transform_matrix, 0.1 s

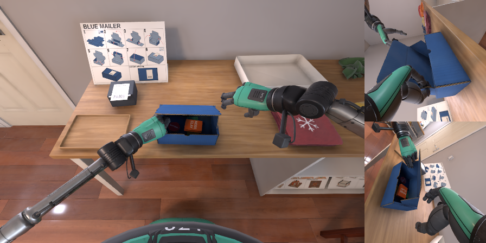R 453 -178 197, 45 -3 -89, 43 88 18, 61, tips 15 9 124, 24 85 125, 6 85 125, -10 40 66, -22 39 60. L 477 89 106, 90 1 -43, -10 97 -21, 0, tips 14 -39 123, 23 -49 125, 5 -55 121, -10 -43 56, -22 -42 51. Base. Head 0 49. Camera 102 0 585, 61 0 -79, 0 -100 0
right matrix: -0.786 0.430 0.445 0.453 0.465 0.885 -0.032 -0.178 -0.408 0.182 -0.895 0.197; gripper: 0.061; thumb: 0.015 0.009 0.124; index: 0.024 0.085 0.125; middle: 0.006 0.085 0.125; ring: -0.010 0.040 0.066; little: -0.022 0.039 0.060
left matrix: -0.413 -0.103 0.905 0.477 -0.231 0.973 0.006 0.089 -0.881 -0.207 -0.425 0.106; gripper: 0.000; thumb: 0.014 -0.039 0.123; index: 0.023 -0.049 0.125; middle: 0.005 -0.055 0.121; ring: -0.010 -0.043 0.056; little: -0.022 -0.042 0.051
base: 0.000 0.000 0.000
head: 0.000 0.852

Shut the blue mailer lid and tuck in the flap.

right matrix: -0.724 0.597 0.347 0.474 0.641 0.767 0.019 -0.161 -0.255 0.236 -0.938 0.229; gripper: 0.089; thumb: 0.015 -0.007 0.125; index: 0.024 0.100 0.126; middle: 0.006 0.103 0.126; little: -0.021 0.039 0.060
left matrix: -0.414 -0.105 0.904 0.477 -0.231 0.973 0.007 0.090 -0.881 -0.206 -0.427 0.105; thumb: 0.026 -0.060 0.114; index: 0.019 -0.033 0.118; middle: 0.005 -0.050 0.118; ring: -0.010 -0.042 0.056; little: -0.021 -0.042 0.051
head: -0.001 0.849
